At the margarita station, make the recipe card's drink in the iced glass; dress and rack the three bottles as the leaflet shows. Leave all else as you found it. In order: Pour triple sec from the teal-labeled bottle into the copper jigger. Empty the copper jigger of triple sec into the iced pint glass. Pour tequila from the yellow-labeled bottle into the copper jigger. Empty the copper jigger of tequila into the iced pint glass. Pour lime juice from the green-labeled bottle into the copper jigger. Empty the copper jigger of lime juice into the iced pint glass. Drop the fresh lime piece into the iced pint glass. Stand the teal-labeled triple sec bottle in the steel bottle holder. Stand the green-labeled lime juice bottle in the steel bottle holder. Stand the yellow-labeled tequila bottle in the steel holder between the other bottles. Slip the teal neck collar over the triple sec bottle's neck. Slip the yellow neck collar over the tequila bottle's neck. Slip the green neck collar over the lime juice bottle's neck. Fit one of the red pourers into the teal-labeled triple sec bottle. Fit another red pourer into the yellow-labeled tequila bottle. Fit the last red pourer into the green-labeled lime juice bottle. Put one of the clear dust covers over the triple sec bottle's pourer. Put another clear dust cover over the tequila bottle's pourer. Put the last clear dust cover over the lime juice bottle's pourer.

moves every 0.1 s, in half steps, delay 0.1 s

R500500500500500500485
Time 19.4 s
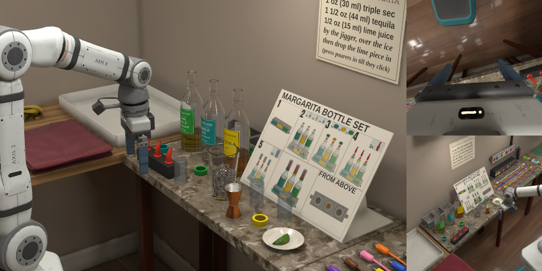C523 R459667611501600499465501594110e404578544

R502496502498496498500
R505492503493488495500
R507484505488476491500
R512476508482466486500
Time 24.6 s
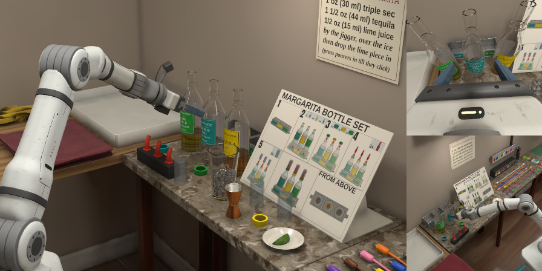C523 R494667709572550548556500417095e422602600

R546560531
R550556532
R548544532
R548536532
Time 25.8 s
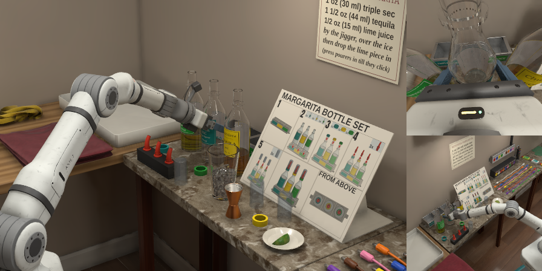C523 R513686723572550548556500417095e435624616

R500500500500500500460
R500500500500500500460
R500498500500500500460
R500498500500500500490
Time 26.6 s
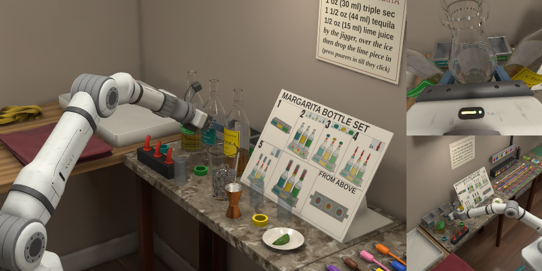C523 R513686723572550548556500417077e435624616

hold
hold
hold
hold
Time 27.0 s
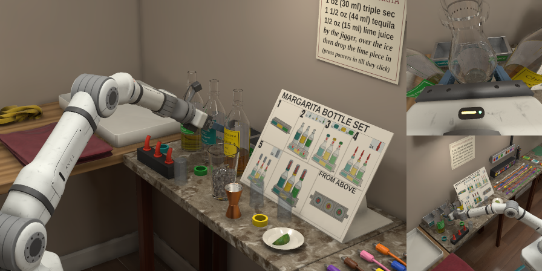C523 R513686723572550548556500417077e435624616

hold
R500496498
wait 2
R497478497502502502500
R496458493505504503500
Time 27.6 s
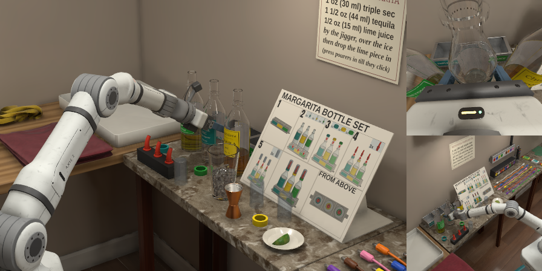C523 R513686723572550548556500417077e435624616

R486442474512518508500
R477442452522532516500
R471446437529542520500
R475446428532546522500
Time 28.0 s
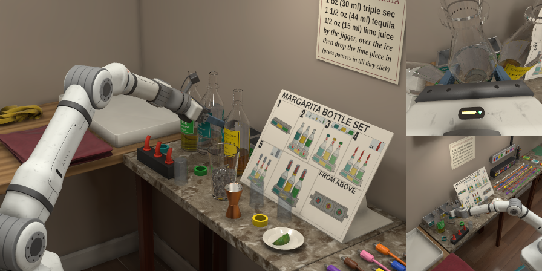C523 R511678718574551544546510412077e432618612

R481452424533548521500
R482454422533550519500
R486456419533550519500
R490458420535550519500
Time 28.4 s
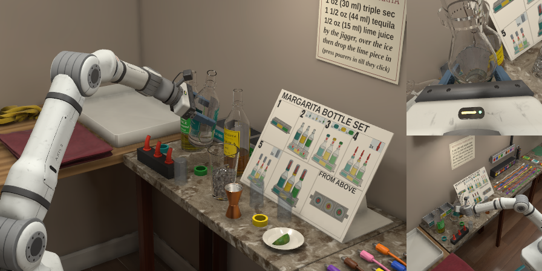C523 R506667701579554529508538408077e427607604

R494462419535550517500
R496464419534552515500
R498466418534552513500
R500468420534552513500
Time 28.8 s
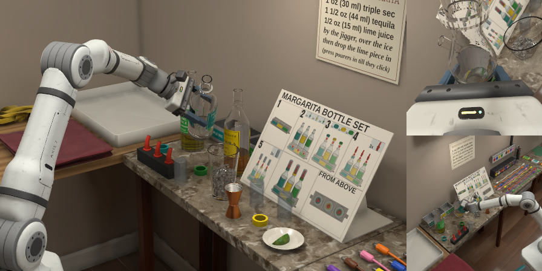C523 R505660685580558515472558423077e424599596

R503472421532552513500
R505474423532554513500
R507480423531554511500
R509482424531554511500
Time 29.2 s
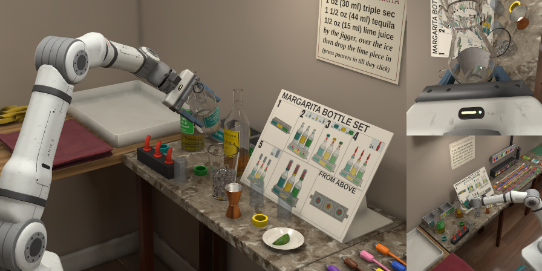C523 R506656669577563499444568453077e423595590

R512488427529556510500
R515490429529556510500
R516498433527556510500
R516500435527556510500
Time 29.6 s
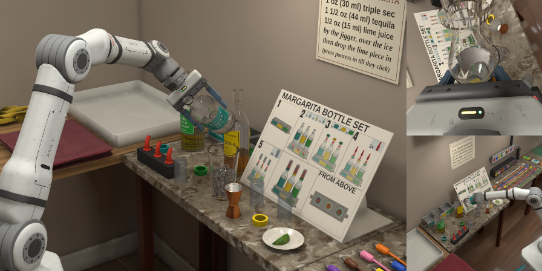C523 R508654657570569486429569487077e425593585

R519506438525556511500
R519510440523556511500
R521514440523556509500
R522516444522556507500
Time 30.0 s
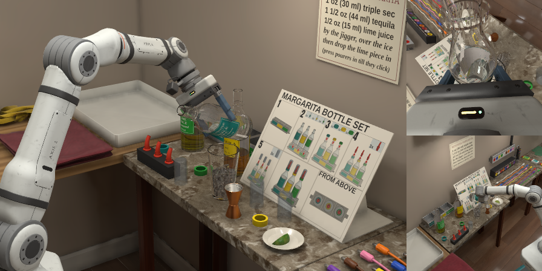C523 R512656644556578473427562528077e430593583

R524520445522556507500
R525522449522558507500
R526526451522558507500
R526526453522556505500
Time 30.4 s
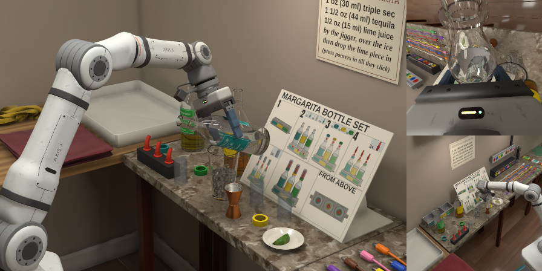C523 R518662631536587466446549568077e436595582

R528528453519556502500
R528528453518558500500
R529528456520558499500
R529526456520556498500
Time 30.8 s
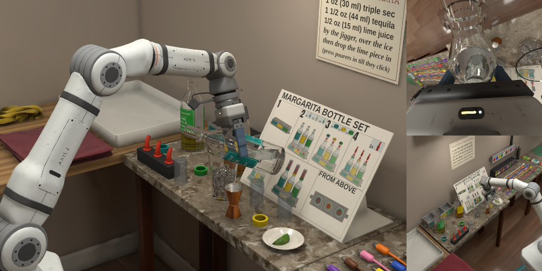C523 R523668623521592466473539588077e444598580

R530526458518556496500
R530524460517558494500
R530524462519558494500
R530524460519558492500
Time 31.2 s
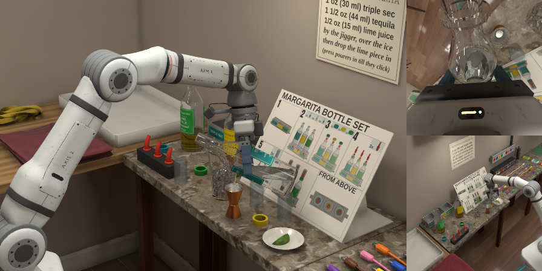C523 R530675613509596474517524595077e450600576

R530524460517558492500
R530522462516558490500
R533522464516558490500
R531522464514556489500
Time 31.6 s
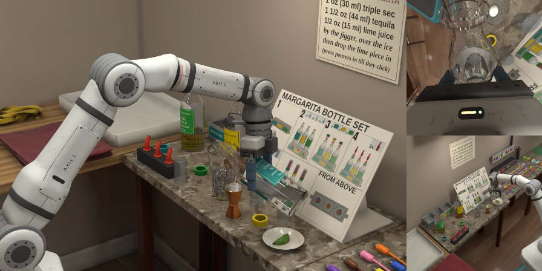C523 R535680606505598482551513585077e455600571

R531528464509552486500
R527536465500544484500
R520544473487528480500
R514546480476512477500
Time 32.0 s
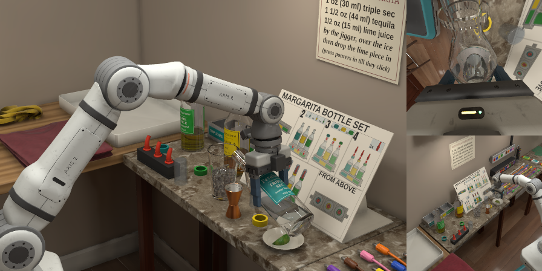C523 R541687599508599487579501561077e458601567

R508532488473502480500
R502512491476500483500
R503494493478500486500
R500488498483498487500
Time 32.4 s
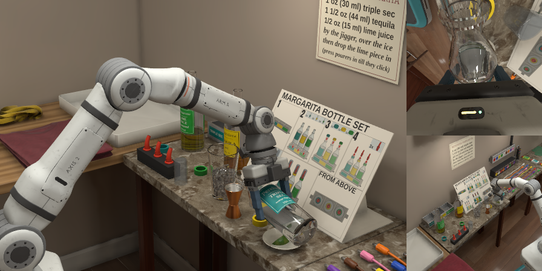C523 R544694596521593470583499556077e458603571

R500488500
R498492498495500497500
hold
hold
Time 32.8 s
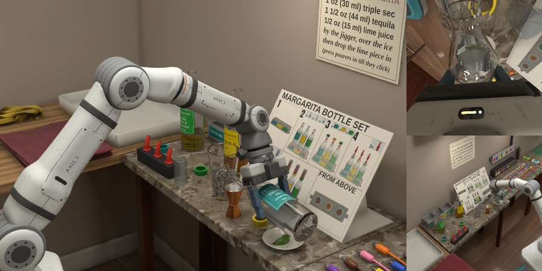C523 R544693595525590464583499556077e457603573

hold
R500494500
R500494500498500500500
hold
